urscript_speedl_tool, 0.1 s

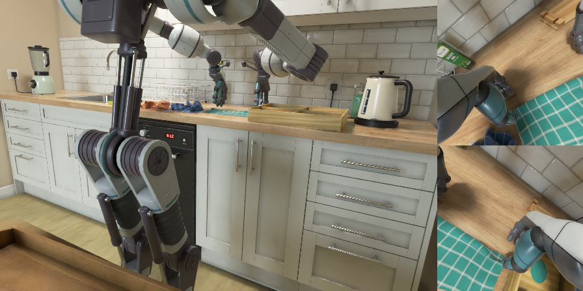R 219 170 1519, -16 94 -31, 45 35 82, 45, tips 21 25 153, 30 91 155, 6 91 154. L 0 169 1639, -17 94 -29, -44 -33 -83, 46, tips 21 -25 153, 30 -91 154, 6 -91 154. Base. Camera 1128, 1 25 97, 100 -3 0

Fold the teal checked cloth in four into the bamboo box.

speedl(in_tool([-0.001, -0.005, -0.094, -0.20, 0.00, 0.00]), a=5) # right
rq_move(158) # right
set_thumb([0.000, 0.000, 0.000]) # right
set_index([0.000, 0.000, 0.000]) # right
set_middle([0.000, 0.000, 0.000]) # right
speedl(in_tool([-0.003, 0.009, -0.098, 0.22, -0.01, 0.00]), a=5) # left
rq_move(157) # left
set_thumb([0.000, 0.000, 0.000]) # left
set_index([0.000, 0.000, 0.000]) # left
set_middle([0.000, 0.000, 0.000]) # left
set_base([0.000, 0.000, 0.00])
